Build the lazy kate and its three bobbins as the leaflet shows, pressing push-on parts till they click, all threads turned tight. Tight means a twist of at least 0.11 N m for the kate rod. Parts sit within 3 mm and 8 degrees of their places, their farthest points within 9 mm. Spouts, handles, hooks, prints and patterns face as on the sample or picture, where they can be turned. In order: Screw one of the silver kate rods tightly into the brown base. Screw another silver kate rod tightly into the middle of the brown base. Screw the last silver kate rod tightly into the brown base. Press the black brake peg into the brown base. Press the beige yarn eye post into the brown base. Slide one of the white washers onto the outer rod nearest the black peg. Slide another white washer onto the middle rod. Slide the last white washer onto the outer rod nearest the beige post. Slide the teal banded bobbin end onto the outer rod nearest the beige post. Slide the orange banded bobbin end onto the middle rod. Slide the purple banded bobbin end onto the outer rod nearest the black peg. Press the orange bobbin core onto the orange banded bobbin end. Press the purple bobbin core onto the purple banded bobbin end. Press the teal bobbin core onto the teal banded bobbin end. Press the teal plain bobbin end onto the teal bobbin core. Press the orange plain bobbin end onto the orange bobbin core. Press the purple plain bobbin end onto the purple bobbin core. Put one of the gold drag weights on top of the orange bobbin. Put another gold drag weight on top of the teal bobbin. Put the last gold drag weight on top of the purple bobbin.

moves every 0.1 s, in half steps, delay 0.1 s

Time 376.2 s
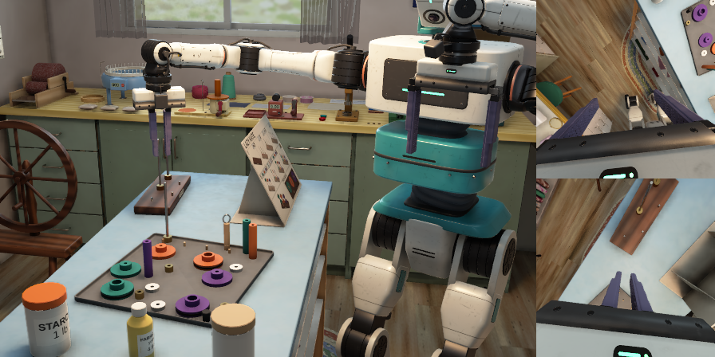C519 R428619642500600501593500537021e484561692 L582582521500600500418500557128e655528514

R510506459498464499500
R510506459500462500500e491490482 Le500500500
R508504458500462500500
R508500458500464500500
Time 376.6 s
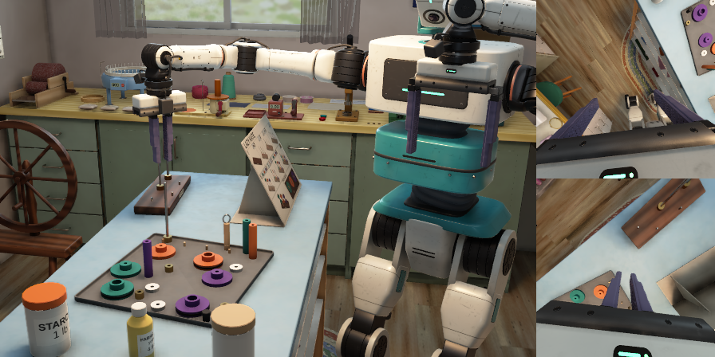C519 R430620633500600500578500562021e482560688 L582582521500600500418500557128e655528514

R510504459500464500500
R510504459498464499500
R510504459498464499500
R508504458500462500500
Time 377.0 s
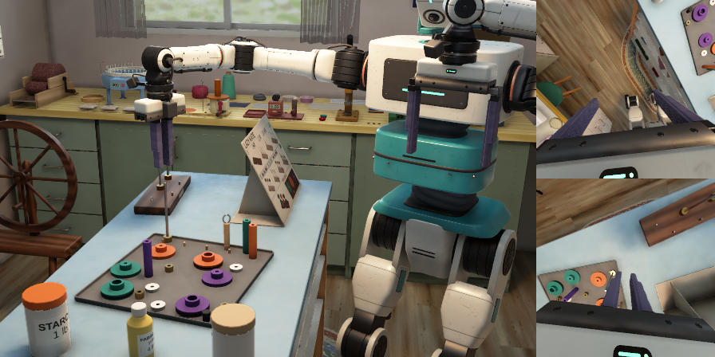C519 R432621624500600500558500582021e479559683 L582583521500600500418500557128e655528514

R508504458500462500500
R510504459500464500500
R510504461500464500500
R508502465500468500500
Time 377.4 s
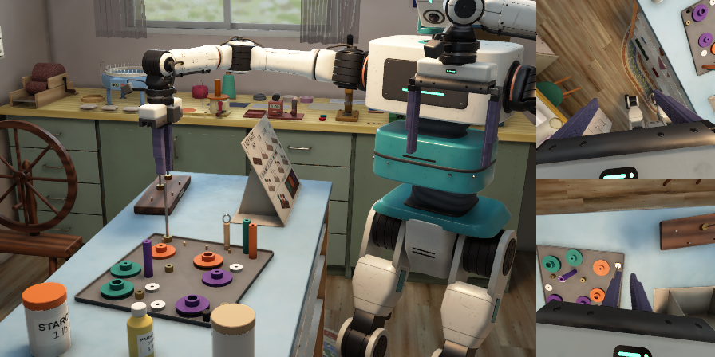C519 R435622615500600501532499595021e477558677 L582583521500600500418500557128e655528514

R507502468498472499500
R504502476497480501500
R503502486499488502500
R503500492500494500500
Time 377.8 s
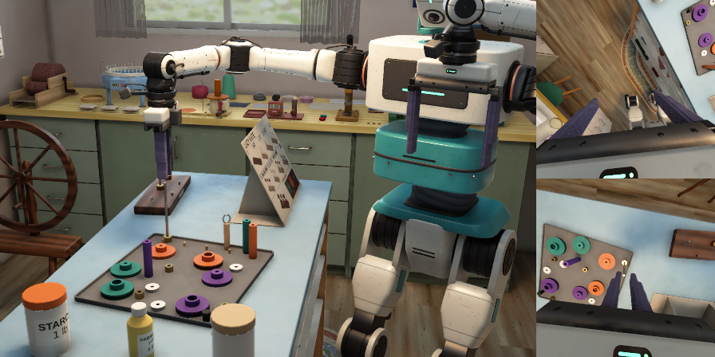C519 R436622608500600500513500599021e476557672 L582583521500600500418500557128e655528514

R501500496500496500500
R501500498
hold
hold
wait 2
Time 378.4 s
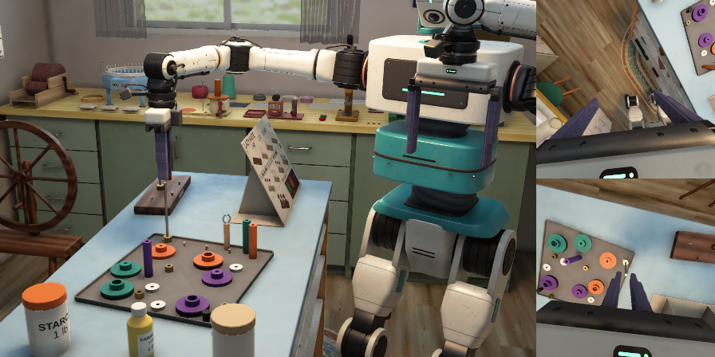C519 R436622608500600500510500599021e476557671 L582583521500600500418500557128e655528514

R500518500
R500538500
R499558502e499506497
R500572500
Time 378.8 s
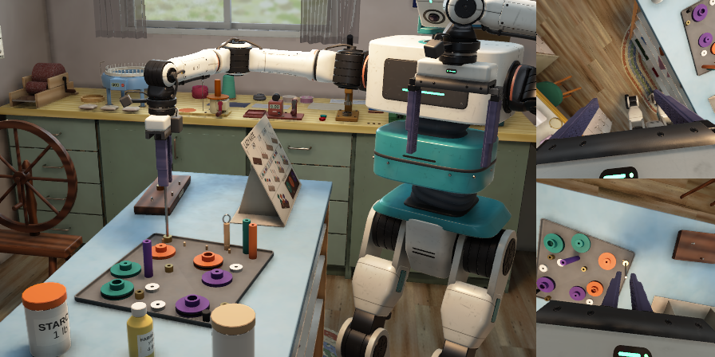C519 R436628608500600500511500599021e476558671 L582582521500600500418500557128e655528514

R500574500
R500566500
R500546500
R500530500
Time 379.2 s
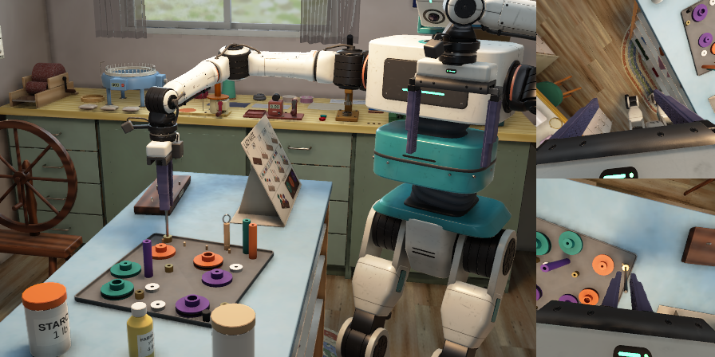C519 R436643608500600500510500599021e475561670 L582583521500600500418500557128e655528514

R500518500
R500510500
hold
R500502500
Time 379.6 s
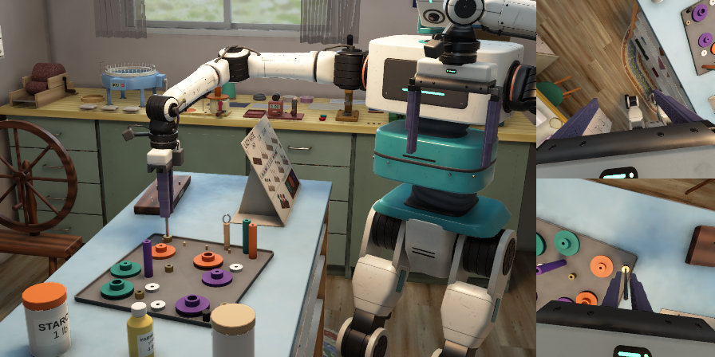C519 R436647608500600500511500599021e475562669 L582583521500600500418500557128e655528514

R500500500500500500480
hold
hold
hold
hold
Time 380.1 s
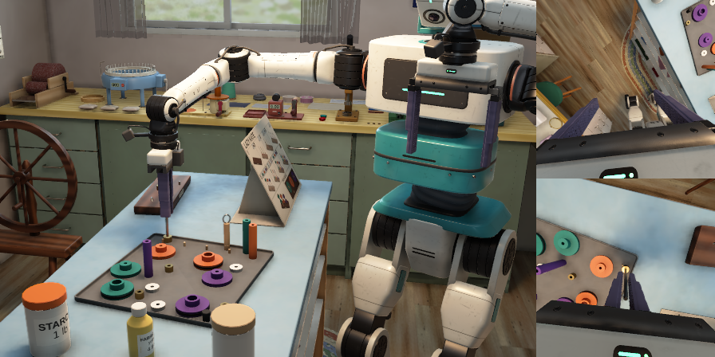C519 R436647608500600500511500599006e475562669 L582583521500600500418500557128e655528514

hold
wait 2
R500482500
R499462502500498500500
R497446508500488500500
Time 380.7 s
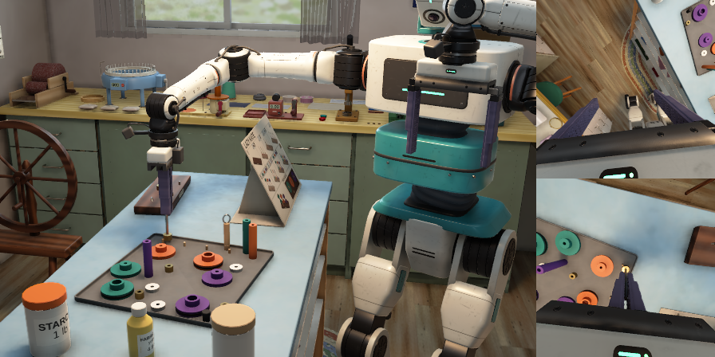C519 R436644608500600500510500599006e475562670 L582583521500600500418500557128e655528514

R493440514500478500500
R491460518501470498500
R492486523501466498500
R490498522500464500500
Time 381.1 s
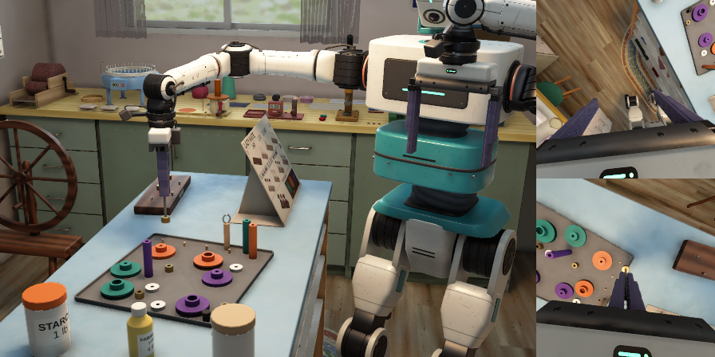C519 R435635611500600500492500600006e476560673 L582582521500600500418500557128e655528514

R490498522500464500500
R489498524500464500500
R489498524500464500500
R490500522500464500500
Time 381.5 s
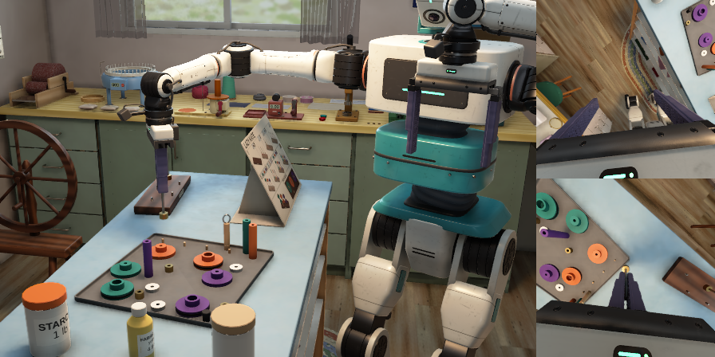C519 R432634616500600500464500593006e477560676 L582583521500600500418500557128e655528514

R492500523500464500500
R492498523499464502500
R490498522499464502500
R490498522500464500500
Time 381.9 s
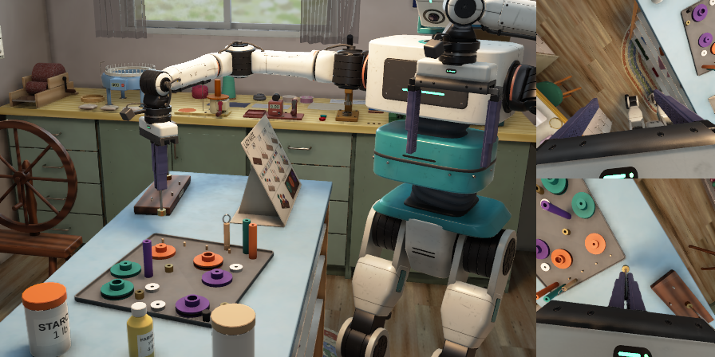C519 R430634621500600500440500580006e478561679 L582582521500600500418500557128e655528514

R492498523501464498500
R492498523500464500500
R490498522500464500500
R489498524500464500500
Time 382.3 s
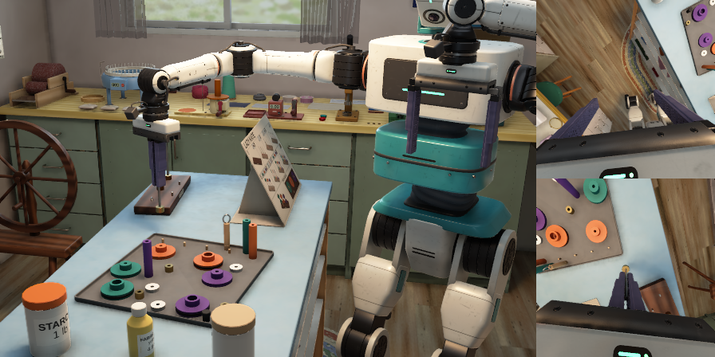C519 R428634626500600500420500560006e479561681 L582583521500600500418500557128e655528514

R491498525500464500500
R492498523500464500500
R490498522500464500500
R490498522502464501500
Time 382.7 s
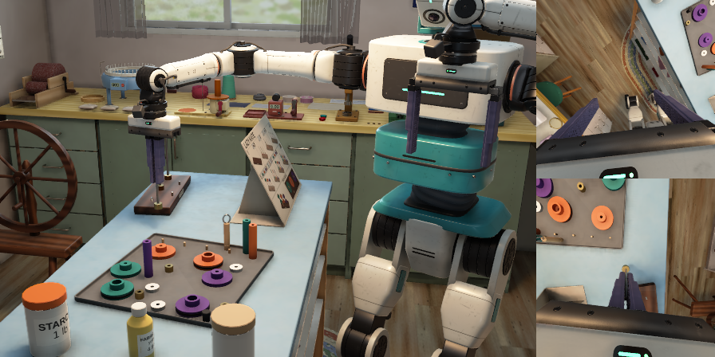C519 R426634631500600500406500535006e480561684 L582582521500600500418500557128e655528514

R490498522502464501500
R490498522500464500500
R492500523500464500500
R492500523500464500500
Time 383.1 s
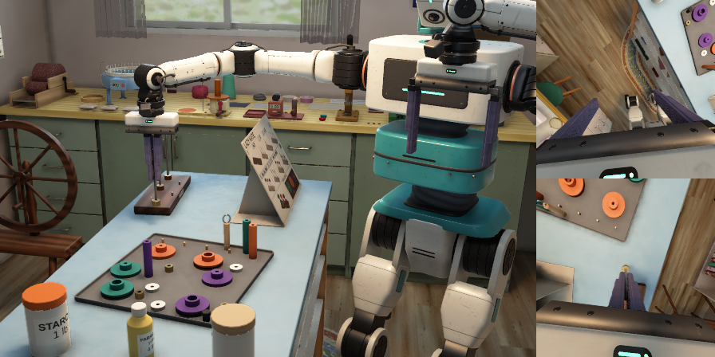C519 R424634637500600500400500507006e480562685 L582583521500600500418500557128e655528514

R489500524500464500500
R489498524500464500500
R490498522500464500500
R490500522500464500500
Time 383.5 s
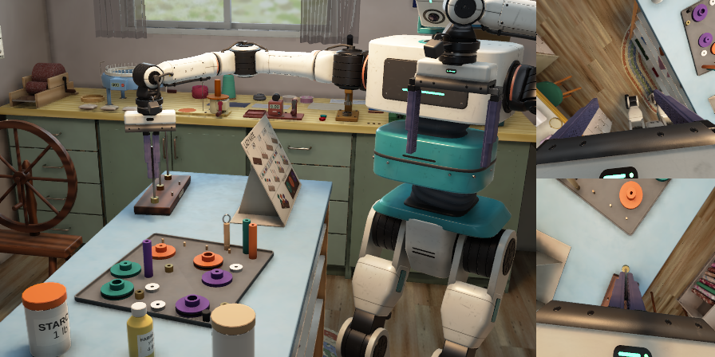C519 R422634642500600500402500479006e481562687 L582583521500600500418500557128e655528514

R492500523500462500500
R492498523500462500500
R490498522500464500500
R490500522500464500500
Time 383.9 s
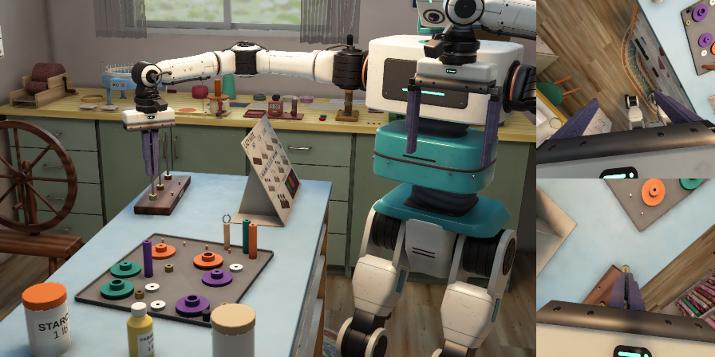C519 R420633647500600500412500452006e482562688 L582582521500600500418500557128e655528514

R492500523500464500500
R492500523500464500500
R490500522500464500500
R490498522500464500500
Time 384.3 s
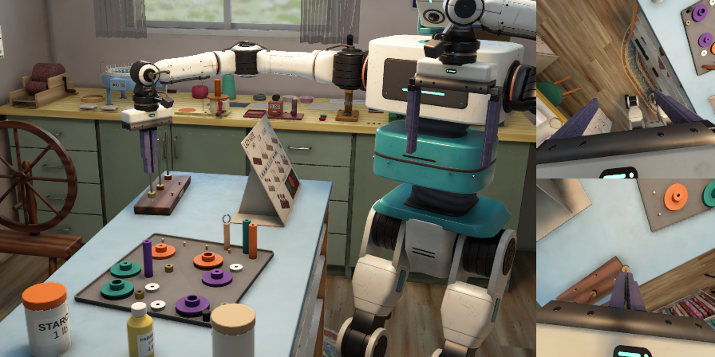C519 R418634652500600500429500430006e483562689 L582582521500600500418500557128e655528514

R490498522500464500500
R490500522500464500500
R492500523500464500500
R492500523501464503500
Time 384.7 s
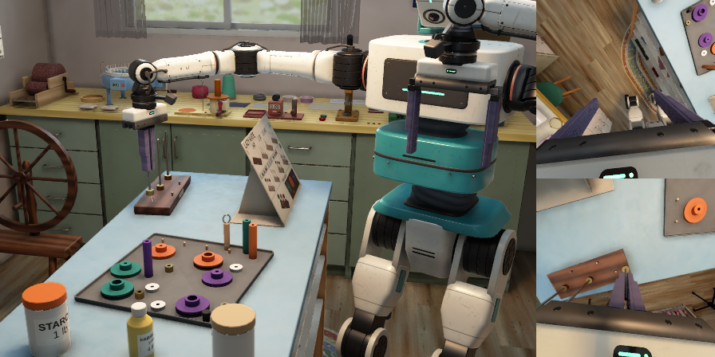C519 R416634657501600500451500413006e483562690 L582583521500600500418500557128e655528514

R489500524501464503500
R489498524500464500500
R490498522501464498500
R493500519500468500500
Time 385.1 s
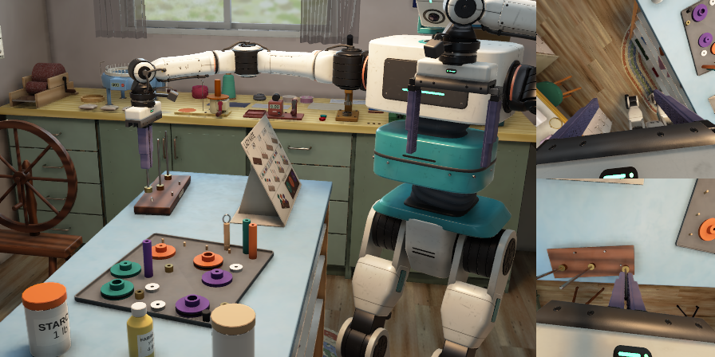C519 R413634662500600500478500403006e483562690 L582582521500600500418500557128e655528514

R495500515500474500500
R496498511500482500500
R496498505500488500500
R498500506
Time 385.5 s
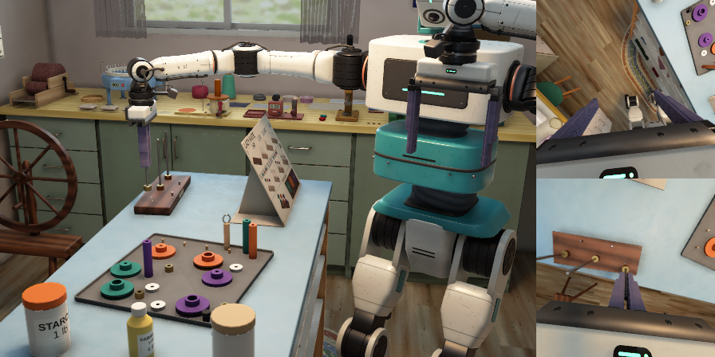C519 R412634665501600500496500400006e483562690 L582582521500600500418500557128e655528514

R499500504500496500500
hold
hold
hold
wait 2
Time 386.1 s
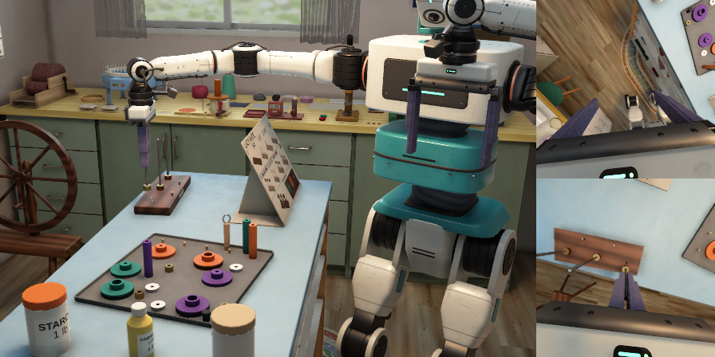C519 R412634666501600500498500400006e483562690 L582583521500600500418500557128e655528514

R507506498
R515514499
R515518501
R511518500
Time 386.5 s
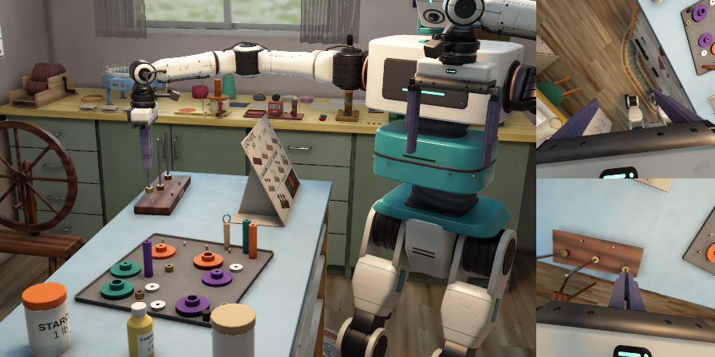C519 R414636666500600500498500400006e484562691 L582583521500600500418500557128e655528514

R504516499
R502514501
R500514500
R500512500
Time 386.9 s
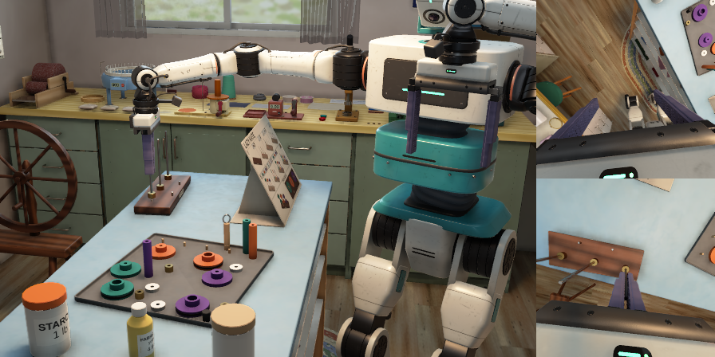C519 R415640666501600500498500400006e484563692 L582582521500600500418500557128e655528514

R502510501
R500506500
R500504500
hold
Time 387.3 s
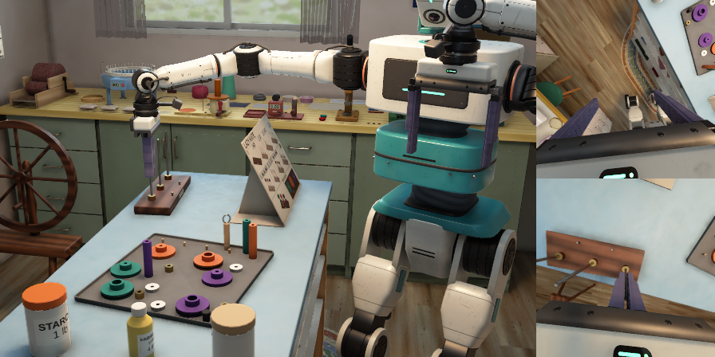C519 R415641665500600500498500400006e484563692 L582582521500600500418500557128e655528514

hold
R500504500500544500500
R500504500500590500500
R500504500500604500500
R500504500500604500500
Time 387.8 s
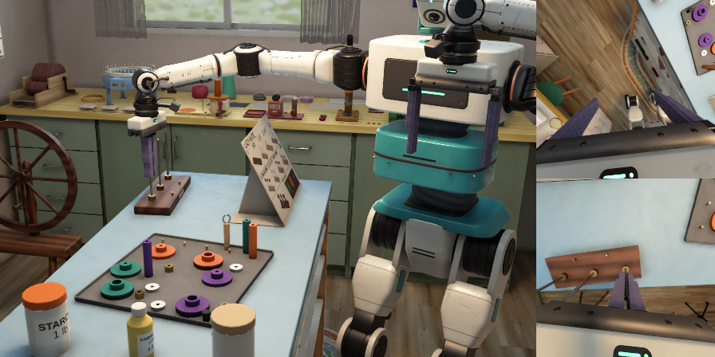C519 R415641666500600500456500410006e484563692 L582583521500600500418500557128e655528514

R500504500500604500500
R500504500500606500500
R500504500500606500500
R499504497501604498500
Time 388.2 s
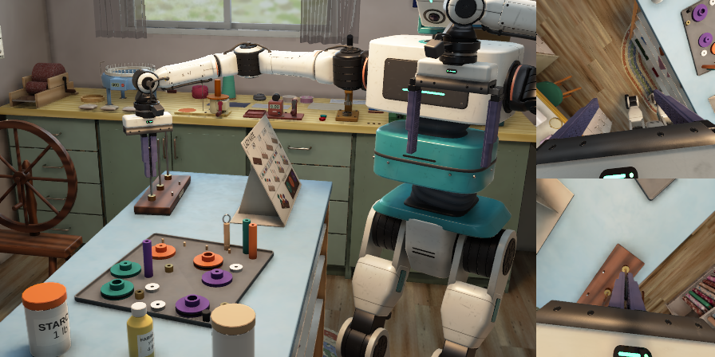C519 R415641666500600500405500469006e484563692 L582583521500600500418500557128e655528514

R499502497501604498500
R498502499501606498500
R498502499501606498500
R498502499501606498500
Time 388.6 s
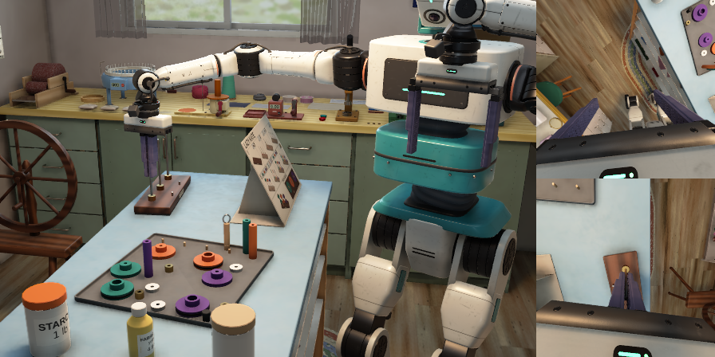C519 R415641666500600500411500546006e484563693 L582582521500600500418500557128e655528514

R498502499501606498500
R498502499501604498500
R498502499501604498500
R496502499501606498500
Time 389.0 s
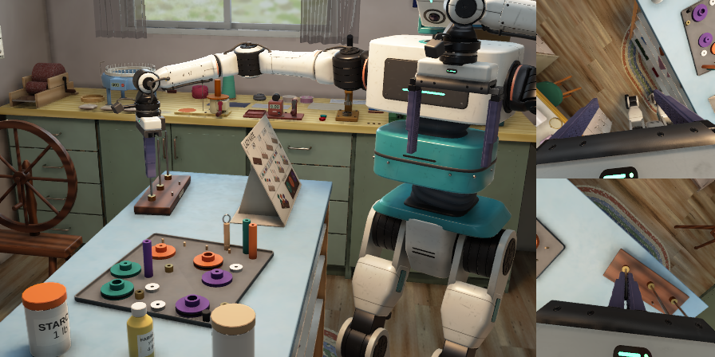C519 R415641666500600500471500596006e484563693 L582582521500600500418500557128e655528514

R496502499501606498500
R497502501501606498500
R497502501500604500500
R497502501501604498500
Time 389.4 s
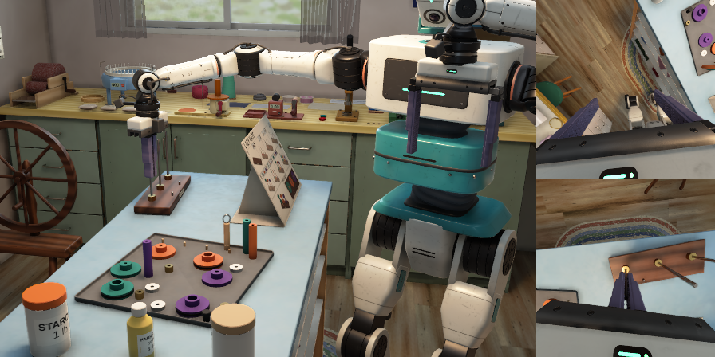C519 R415641665500600500549500587006e484563693 L582582521500600500418500557128e655528514

R497502501501606498500
R497502501500606500500
R497502501500606500500
R497502501500606500500
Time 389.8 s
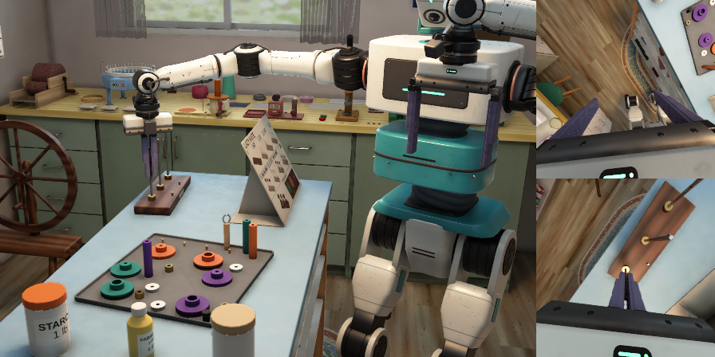C519 R415641665500600500597500526006e484563692 L582583521500600500418500557128e655528514

R497502501500604500500
R499502502500604500500
R499502502500604500500
R499502502500596500510
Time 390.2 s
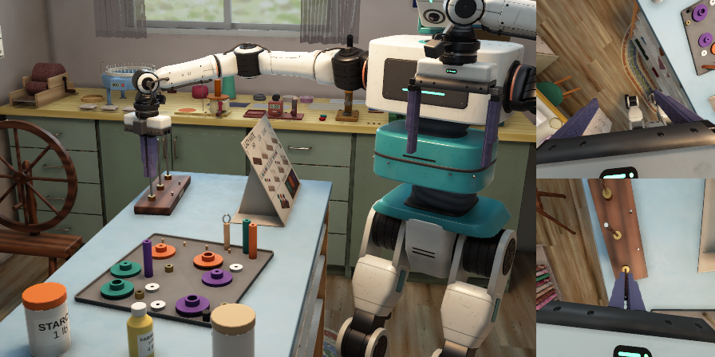C519 R415641665500600500585500448006e484563692 L582583521500600500418500557128e655528514

R499502502500560500500
hold
hold
R500502500500500500500
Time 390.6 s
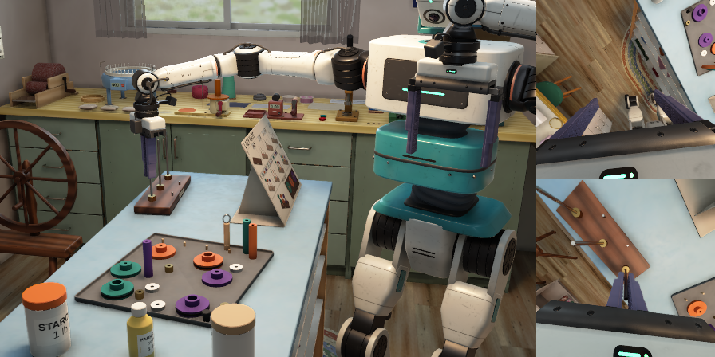C519 R415642666500600500561500421016e484563692 L582583521500600500418500557128e655528514

hold
R501500498500492500500
R500500500498454499500
R500500500498412499500
